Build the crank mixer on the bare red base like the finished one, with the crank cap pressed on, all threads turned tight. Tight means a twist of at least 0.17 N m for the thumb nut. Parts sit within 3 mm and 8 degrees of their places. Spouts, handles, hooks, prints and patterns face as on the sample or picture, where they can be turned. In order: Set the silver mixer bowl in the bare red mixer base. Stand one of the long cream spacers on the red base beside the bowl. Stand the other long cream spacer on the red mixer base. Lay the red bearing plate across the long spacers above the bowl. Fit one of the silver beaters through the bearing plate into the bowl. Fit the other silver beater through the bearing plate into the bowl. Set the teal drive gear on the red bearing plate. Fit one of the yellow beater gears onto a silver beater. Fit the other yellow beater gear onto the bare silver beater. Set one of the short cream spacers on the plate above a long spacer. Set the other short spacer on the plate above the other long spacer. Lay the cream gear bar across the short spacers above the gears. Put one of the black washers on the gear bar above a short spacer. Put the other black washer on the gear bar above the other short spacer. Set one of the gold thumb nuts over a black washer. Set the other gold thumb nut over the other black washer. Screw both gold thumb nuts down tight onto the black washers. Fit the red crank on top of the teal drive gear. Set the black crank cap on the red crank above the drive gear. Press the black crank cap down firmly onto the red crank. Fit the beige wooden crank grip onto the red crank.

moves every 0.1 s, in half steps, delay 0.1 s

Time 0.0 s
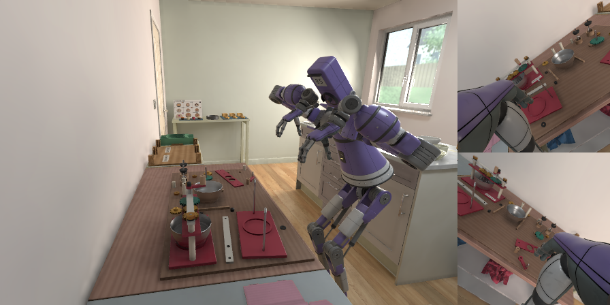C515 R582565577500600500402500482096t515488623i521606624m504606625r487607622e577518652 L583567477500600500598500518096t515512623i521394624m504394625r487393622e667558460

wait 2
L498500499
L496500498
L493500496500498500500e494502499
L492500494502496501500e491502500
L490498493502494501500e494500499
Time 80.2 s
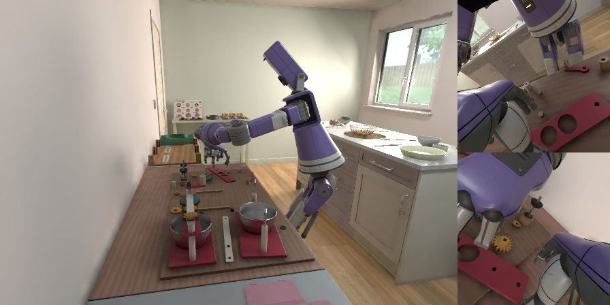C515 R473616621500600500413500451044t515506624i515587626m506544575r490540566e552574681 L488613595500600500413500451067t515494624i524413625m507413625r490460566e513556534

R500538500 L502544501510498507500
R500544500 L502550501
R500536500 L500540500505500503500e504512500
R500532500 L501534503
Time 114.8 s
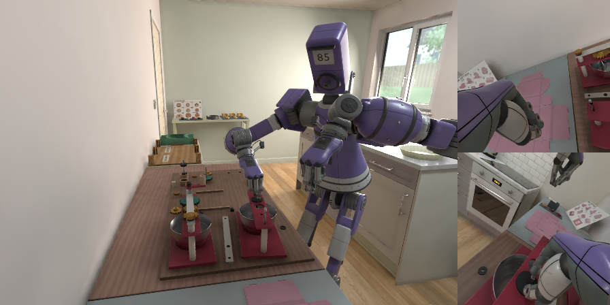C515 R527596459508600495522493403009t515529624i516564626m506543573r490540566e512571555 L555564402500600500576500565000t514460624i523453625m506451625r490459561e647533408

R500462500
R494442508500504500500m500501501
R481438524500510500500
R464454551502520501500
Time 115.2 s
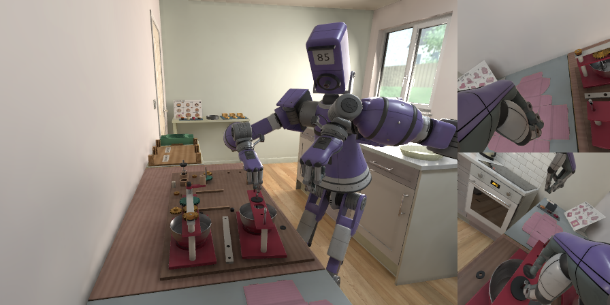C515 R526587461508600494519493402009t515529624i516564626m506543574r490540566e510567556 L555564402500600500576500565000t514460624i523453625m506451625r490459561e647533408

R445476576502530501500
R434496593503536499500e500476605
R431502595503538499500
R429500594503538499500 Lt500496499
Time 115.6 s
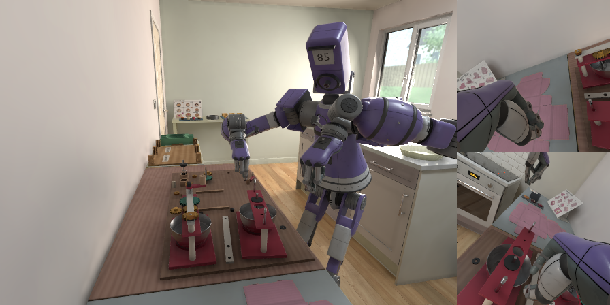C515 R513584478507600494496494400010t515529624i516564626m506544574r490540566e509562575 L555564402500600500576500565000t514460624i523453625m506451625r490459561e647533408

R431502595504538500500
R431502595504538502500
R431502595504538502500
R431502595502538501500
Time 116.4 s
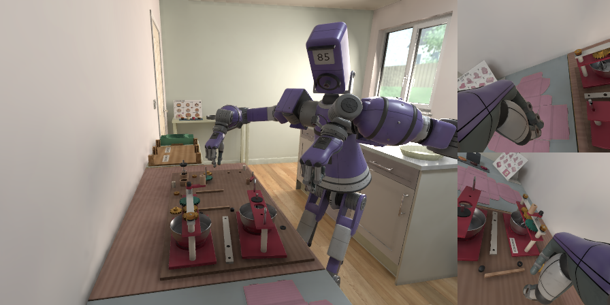C515 R486585514503600495448498415010t515529624i516564626m506544574r490540566e519545607 L555564402500600500576500565000t514461624i523453625m506451625r490459561e647533408

R431500595502538501500
R429502594503538499500
R432502593504538500500
R431502595504538502500
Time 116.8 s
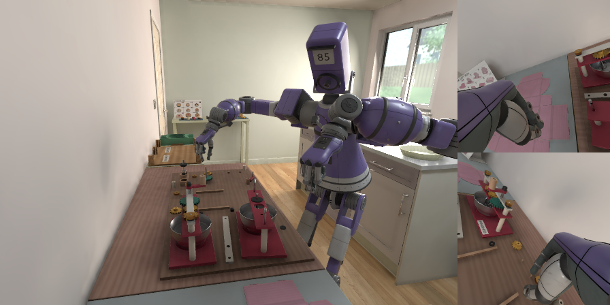C515 R470585536502600496424499434010t515529624i516564626m506544574r490540566e527528617 L555564402500600500576500565000t514461624i523453625m506451625r490459561e647533408

R432500593504538502500e518476513
R432500593502538501500e512488508 Lt501495499
R430500593502538501500e505490503
R430502593504538500500e502496501
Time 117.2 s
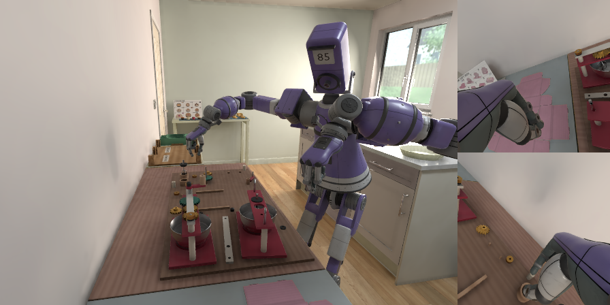C515 R455585555501600497410500457010t515529624i516564626m506544574r490540566e530523618 L555564402500600500576500565000t514460624i523453625m506451625r490459561e647533408

R432500593504538502500
R434506590504538502500
R437512587504538502500
R452522566504528500500
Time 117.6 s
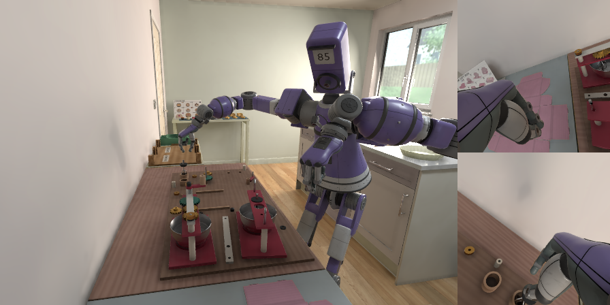C515 R441586574500600499402500483010t515529624i516564626m506544574r490540566e529525618 L555564402500600500576500565000t514460624i523453625m506451625r490459561e647533408

R470534539502516501500
R488536516
R496520503
R500506500
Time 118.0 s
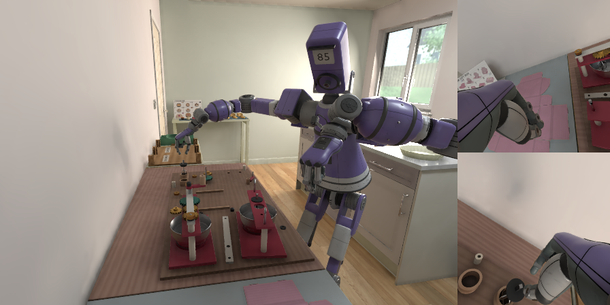C515 R437592579500600500401500490010t515529624i516564626m506544574r490540566e527529616 L555564402500600500576500565000t514460624i523453625m506451625r490459561e647533408

hold
hold
R500502500500490500500
R500504500500482500500
R500506500500478500500
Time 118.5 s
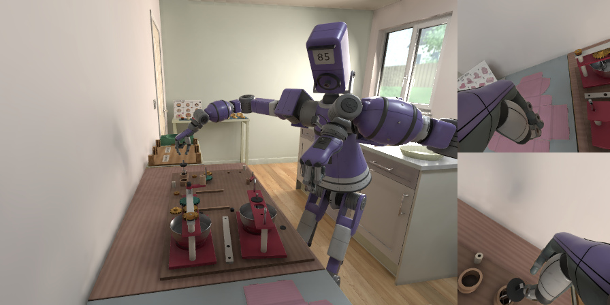C515 R437592579500600500401500485010t515529624i516564626m506544574r490540566e527529617 L555564402500600500576500565000t514460624i523453625m506451625r490459561e647533408

R501508498500476500500
R500508500500474500500
R500506500500474500500
R500506500500474500500 Lt501496499
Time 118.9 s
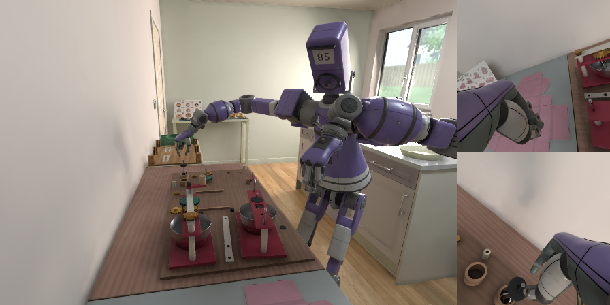C515 R437594579500600500405500469010t515529624i516564626m506544574r490540566e527529616 L555564402500600500576500565000t514460624i523453625m506451625r490459561e647533408

R499506497500476500500
R498508499500476500500
R500508500500474500500
R500508500500474500500
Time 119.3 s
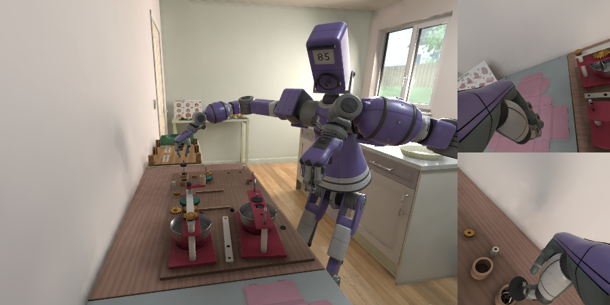C515 R437595579500600500412500452010t515529624i516564626m506544574r490540566e526532616 L555564402500600500576500565000t514460624i523453625m506451625r490459561e647533408

R500506500500474500500
R500506500500474500500
R501508498500476500500 Li501498501
R500508500500476500500
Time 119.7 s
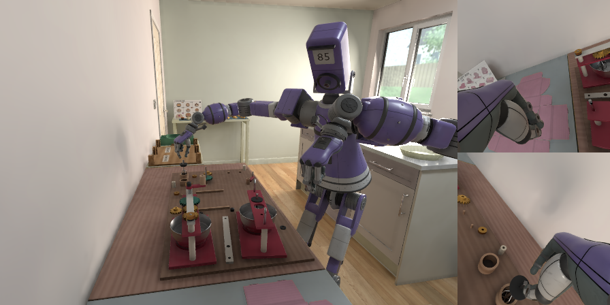C515 R437596579500600500422500437010t515529624i516564626m506544574r490540566e524535614 L555564402500600500576500565000t514460624i523453625m506451625r490459561e647533408

R500508500501476498500 Lt501496498
R500512500501482498500
R501520498500490500500 Lt500497499
R500526500
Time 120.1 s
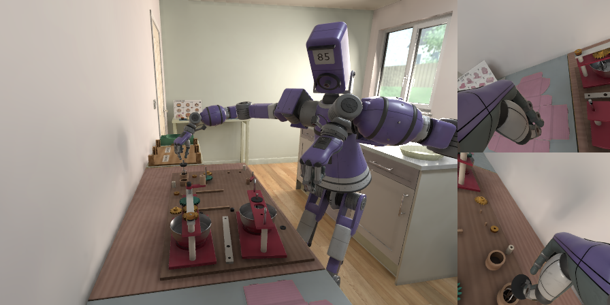C515 R437599579500600500432500427010t515529624i516564626m506544574r490540566e523539612 L555564402500600500576500565000t514459623i524451625m506450625r490459561e647533408

R502530501
R500520500 Li499501499
hold
Lt500496499
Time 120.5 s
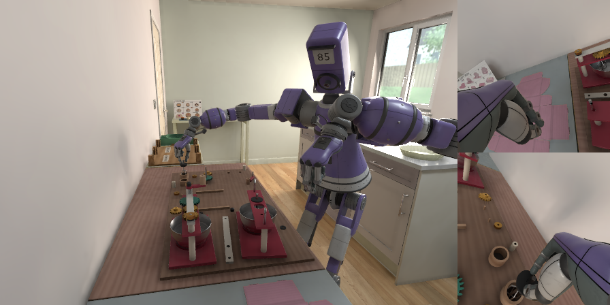C515 R437603579500600500433500426010t515529624i516564626m506544574r490540566e522540611 L555564402500600500576500565000t514459624i524451625m506450625r490459561e647533408

Rt500502500i500497500
Rt500504500i500495500
Rt500504500i500495500
Rt500504500i500494500
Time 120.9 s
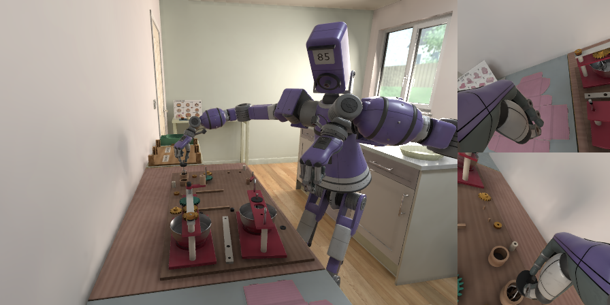C515 R437603579500600500433500426005t515532624i516561626m506544574r490540566e522540611 L555564402500600500576500565000t514459624i524450625m506450625r490459561e647533408

Rt500504500i500494500
Rt500504500i501494500
Rt500504500i501494499
Rt501503499
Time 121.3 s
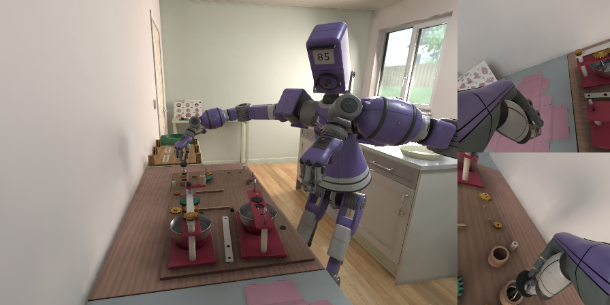C515 R437603579500600500433500426000t515535625i516555626m506544574r490540566e522540611 L555564402500600500576500565000t514459624i524450625m506450625r490459561e647533408

Rt501509497i502490496m500500498r500500498
Rt502516494i503484493m500500497r500500497
Rt502517494i503484493m500500497r500500497
Rt502518493i502484493m500500497r500500497
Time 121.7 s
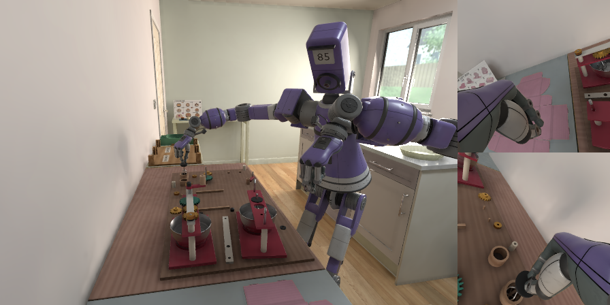C515 R437603579500600500433500426000t515536624i517553625m506544572r490540564e522540611 L555564402500600500576500565000t514459624i524450625m506450625r490459561e647533408

Rm500500497r500500497
Rt504517494m500500497r500500497
Rm500500497r500501497
R500498500
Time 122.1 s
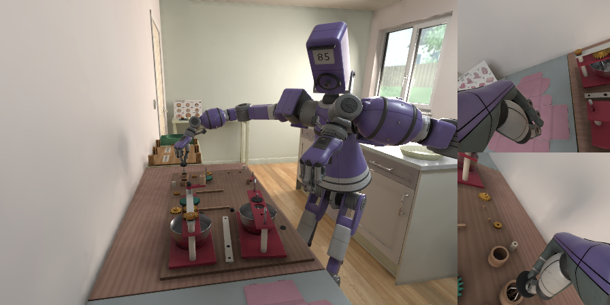C515 R437603579500600500433500426000t514536624i516553625m506544569r490540560e522540611 L555564402500600500576500565000t514459624i524450625m506450625r490459561e647533408

R500480500m500500497r500501498
R500460500
R502446501m500500497r500501498
R503444499
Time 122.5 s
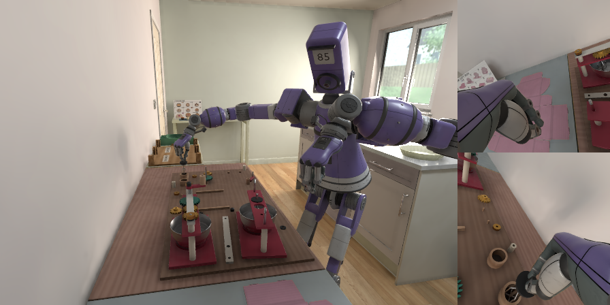C515 R437598579500600500433500426000t514536624i516553625m506544565r490541557e523538612 L555564402500600500576500565000t514459624i524450625m506450625r490459561e647533408

R509438487500498500500
R519436471500494500500i503484494m500501499r500501499
R536454444500490500500
R552472421501486498500
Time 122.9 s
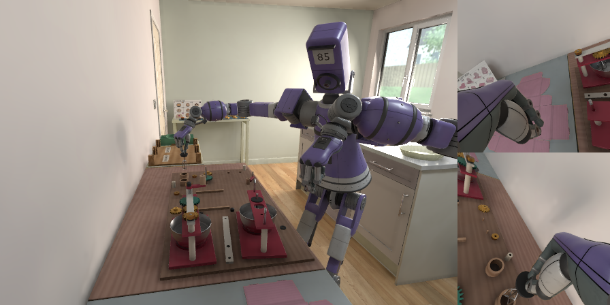C515 R439587576500600500434500425000t514537624i517553625m506544563r490542556e524534614 L555564402500600500576500565000t514459624i524450625m506450625r490459561e647533408

R563484408501484498500
R564484407498484499500t505517494i501483493
R563486408498486499500
R564486407498486499500
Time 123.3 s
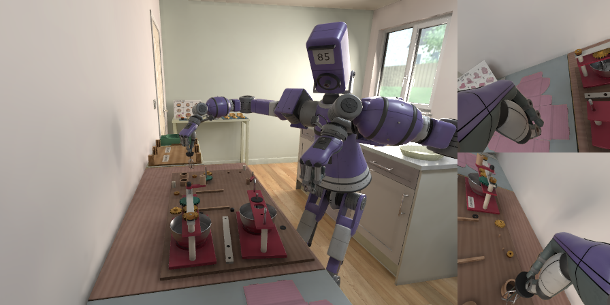C515 R453582557500600500443500418000t514537624i518553626m506545563r490543555e527529616 L555564402500600500576500565000t514459624i524450625m506450625r490459561e647533408

R561486407498484499500
R561486407498484499500
R562486406499484497500
R564484407499484497500
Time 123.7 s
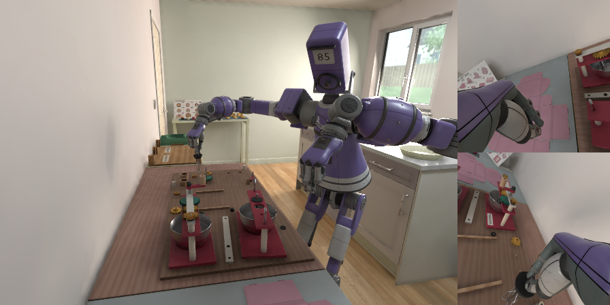C515 R465579538500600500452500412000t515537624i518554626m506545563r490543555e524533614 L555564402500600500576500565000t514459624i524450625m506450625r490459561e647533408

R563484408498484499500t506517494
R563486408500486500500e468544457
R562486406500484500500
R562484406498484499500
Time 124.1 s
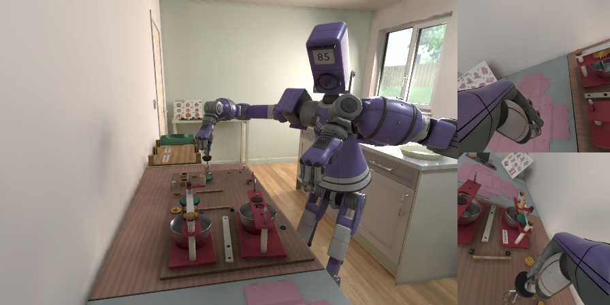C515 R479576519501600500462501408000t516537624i518554626m506545563r490543555e518543605 L555564402500600500576500565000t514459624i524450625m506450625r490459561e647533408

R562486410499484497500
R562486410499486497500
R564486407498484499500
R561486407500484500500
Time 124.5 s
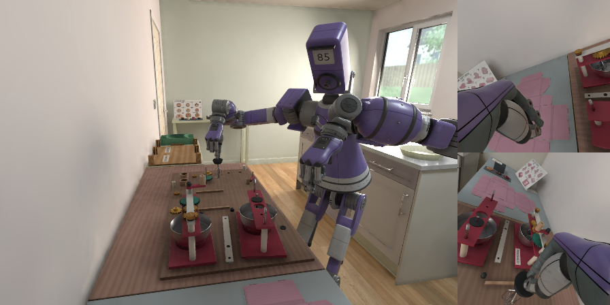C515 R490573503502600500471500404000t518537624i518554626m506545563r490543555e512550594 L555564402500600500576500565000t514459624i524450625m506450625r490459561e647533408

R564486407500484500500
R560484409500486500500
R562484410498486499500
R564484407498484499500
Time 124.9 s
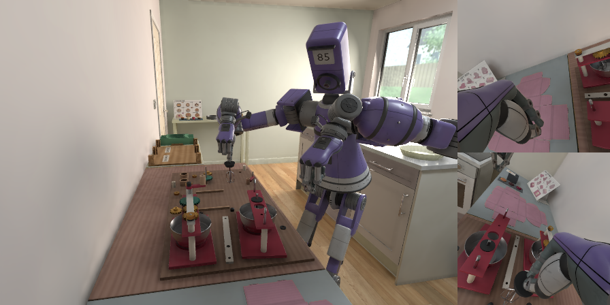C515 R503570484502600500481500402000t518537624i518554626m506545563r490543555e507555574 L555564402500600500576500565000t514459624i524450625m506450625r490459561e647533408

R564486407498484499500
R561486407500484500500e499490402
R563486408500486500500t501516494i501482492
R559488411498486499500
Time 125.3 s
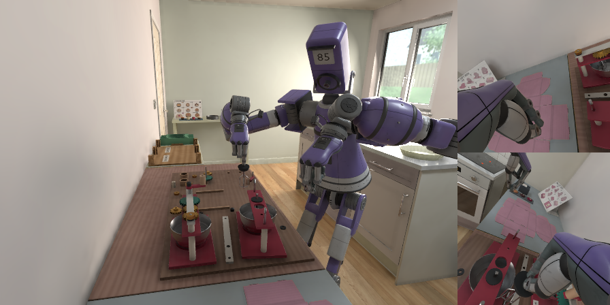C515 R517567462502600500494501400000t518537624i518554626m506545563r490543555e506554548 L555564402500600500576500565000t514459624i524450625m506450625r490459561e647533408

R554504422498488499500
R542520438498490499500
R524538465498494499500t506516494i497482492
R509544487
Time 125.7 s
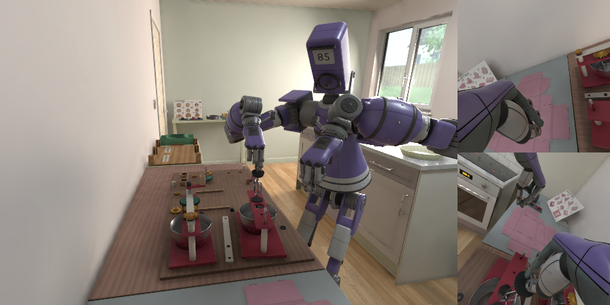C515 R528568448503600500502500400000t513538624i522552626m506545563r490543555e509556536 L555564402500600500576500565000t514459624i524450625m506450625r490459561e647533408

R501530498t509516494
hold
R500500500
Rt510516494i498482491
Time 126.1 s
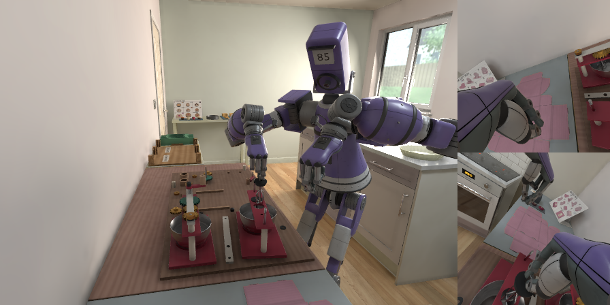C515 R528574447503600499502499400000t515538624i522552626m506545563r490543555e510558537 L555564402500600500576500565000t514459624i524450625m506450625r490459561e647533408

R499496502499500502500
R499480502497502505500t508517494i500482492
R501464503494506508500t499518493i502487494
R501472503492508512500t493516494
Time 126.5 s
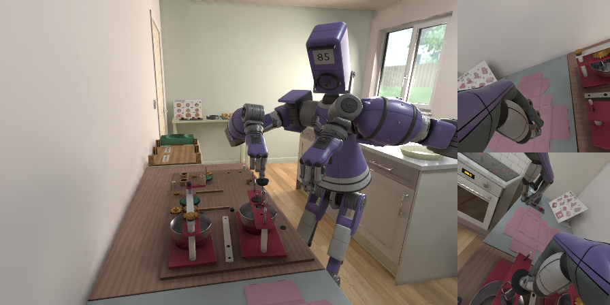C515 R528571447500600498501498400000t527539624i517551625m506545563r490543555e509556537 L555564402500600500576500565000t514459624i524450625m506450625r490459561e647533408

R501492503492506512500t491514495i502486494
R501516503495504506500
R502528501t491512496i503484494
R500524500500500500500
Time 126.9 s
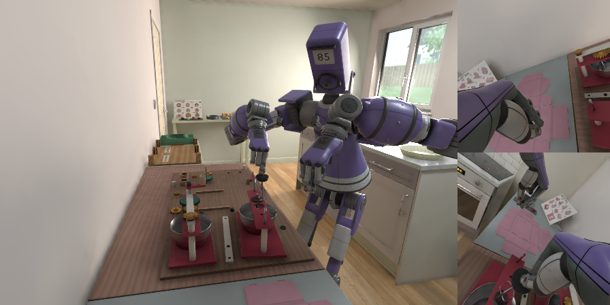C515 R528571447494600493498493400000t525540623i516554626m506545563r490543555e509558538 L555564402500600500576500565000t514459624i524450625m506450625r490459561e647533408

Rt492512495i503481492
hold
hold
R500480500503504504500t507514495i494484492
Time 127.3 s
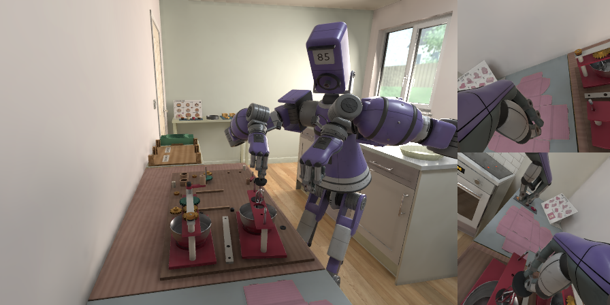C515 R528573447494600493498493400000t510541622i526548624m506545563r490543555e509558539 L555564402500600500576500565000t514459624i524450625m506450625r490459561e647533408

R500464500505510509500t507510497i493491496
R499470497505512512500
R498496499506510510500i501490496
R497516501505506507500
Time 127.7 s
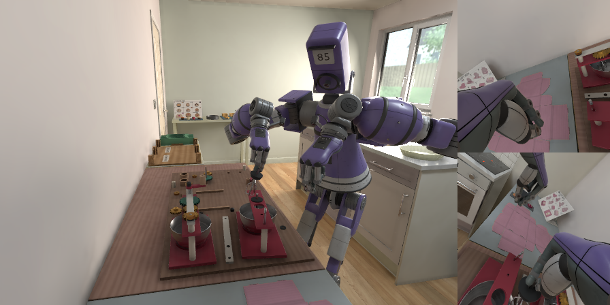C515 R527568447488599497492496400000t506551618i520536619m506545563r490543555e509554535 L555564402500600500576500565000t514459624i524450625m506450625r490459561e647533408

R500528500
R500524500t507506499
hold
Rt507504500i500499500
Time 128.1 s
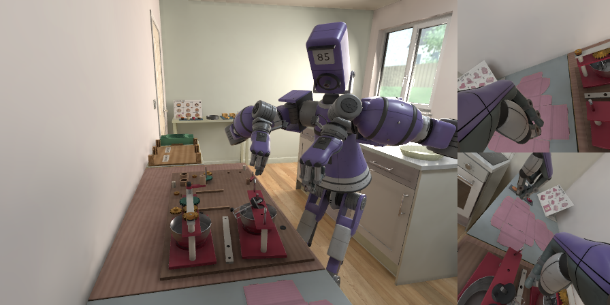C515 R527572448486599499490498400000t509551619i519536620m506545563r490543555e510556535 L555564402500600500576500565000t514459624i524450625m506450625r490459561e647533408

Rt507500502i499504502m500500501r500500501
Rt507498502i499505502m500499502r500499502
Rt507494503i498509503m500499502r500499503
Rt506492504i498512504m500499505r500499505
Rt506496503i499508503m500499505r500499504
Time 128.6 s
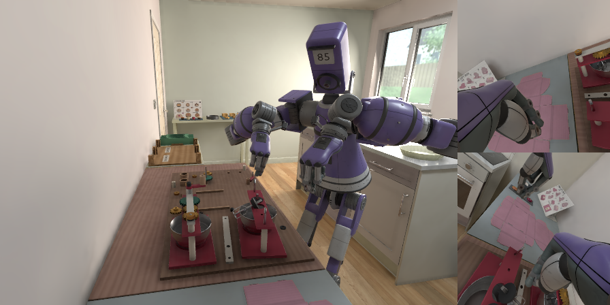C515 R527572448486599499490498400000t508550621i519539620m506544565r490542558e510556535 L555564402500600500576500565000t514459624i524450625m506450625r490459561e647533408

R504508502495504506500t506493503i499511504m500499505r500499503
R507516504491508513500t506486503i499518505m500500505r500499504
R512528503486510520500t505481503i498523505m500500506r500499504
R513534504481514524500t505481504i499522505r500500504
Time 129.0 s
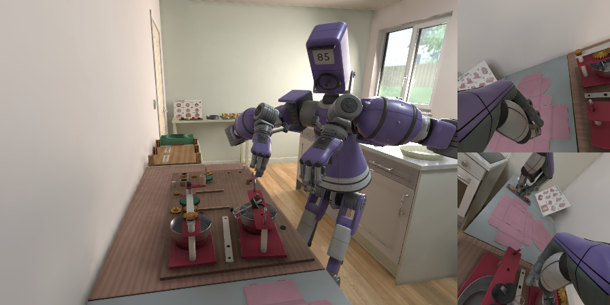C515 R528574448480598495487493401000t508546622i519545622m506544571r490540563e510559537 L555564402500600500576500565000t514459624i524450625m506450625r490459561e647533408

R515538505480516526500t504489502i499513502r500500502
R517538506480516528500
R515536505480514528500i499501500
R515538505480516528500t501500500i499500500
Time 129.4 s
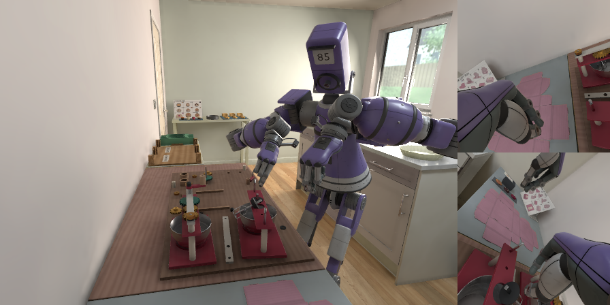C515 R530580448464592486480478404008t513530625i517564625m506544574r490540566e512564538 L555564402500600500576500565000t514459624i524450625m506450625r490459561e647533408

R515536505480516528500
R516534503482514527500
R513530502484512523500i499500500
R508522502488508516500t501500500e513518495
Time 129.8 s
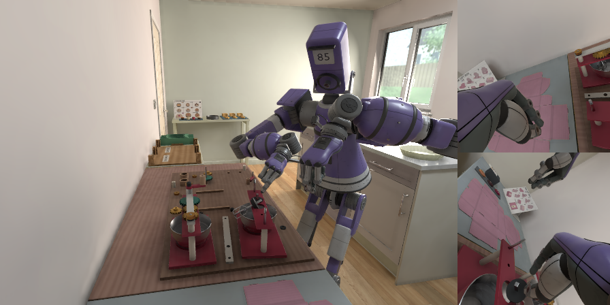C515 R533588449443579478476459412008t514530625i516564625m506544574r490540566e518575538 L555564402500600500576500565000t514459624i524450625m506450625r490459561e647533408

R504512502494504508500
R500504500498502504500
hold
hold
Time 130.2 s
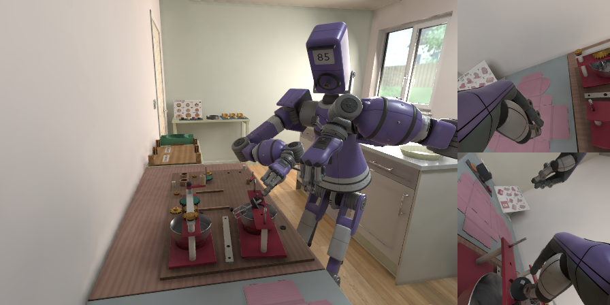C515 R533590449438575476476454415009t515530625i516564625m506544574r490540566e518576537 L555564402500600500576500565000t514459624i524450625m506450625r490459561e647533408

R496506498498504499500
R493512496494506499500
R489514495494508499500
R487514496494508499500
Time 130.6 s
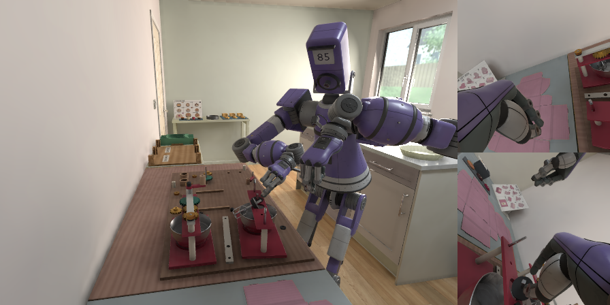C515 R533592449438575477474452416009t515530625i516564625m506544574r490540566e519577537 L555564402500600500576500565000t514459624i524450625m506450625r490459561e647533408

R487514496
R488516497
R488514497
R488514497
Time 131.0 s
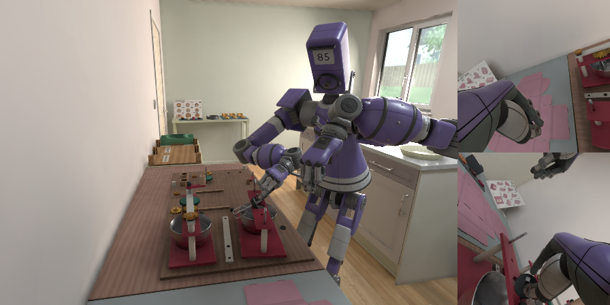C515 R530595448438575477471450418009t515530625i516564625m506544574r490540566e520578539 L555564402500600500576500565000t514459624i524450625m506450625r490459561e647533408

hold
R496504498
hold
Rt500506500i500495500
hold
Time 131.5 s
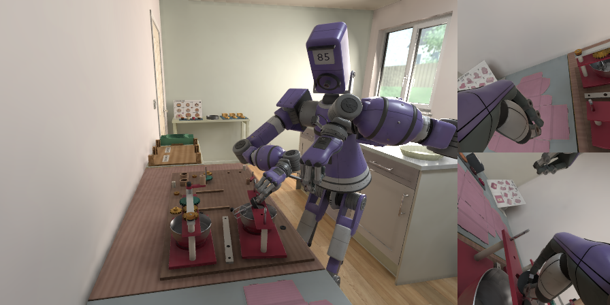C515 R528596447437575477471450418008t515530625i516564625m506544574r490540566e520578539 L555564402500600500576500565000t514459624i524450625m506450625r490459561e647533408

Rt500506500i500495500
Rt500506500i500495500
Rt500506500i500495500
Rt500503500i501494500
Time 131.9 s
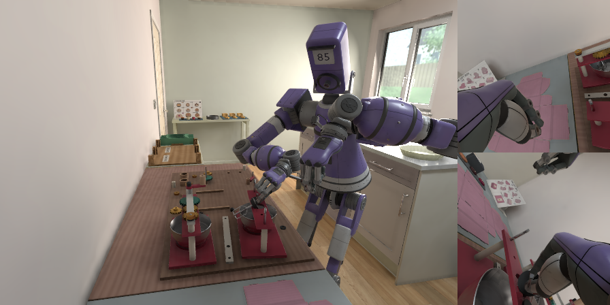C515 R528596447438575477471450418000t515537625i516558626m506544574r490540566e520578539 L555564402500600500576500565000t514459624i524450625m506450625r490459561e647533408

Rt501507497i501493497m500500499r500500499
Rt502514494i503487494m500500497r500500497
Rt502520492i503483492
Rt502518493i503484493m500500497r500500497
